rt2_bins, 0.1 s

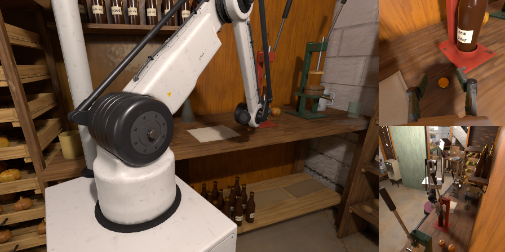R 798 265 46, 60 62 -50, 72 -69 0, 69. Base. Camera -93 -370 378, 56 77 -32, 80 -59 -2

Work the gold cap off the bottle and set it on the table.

0 123 123 140 126 130 128 69 128 128 128
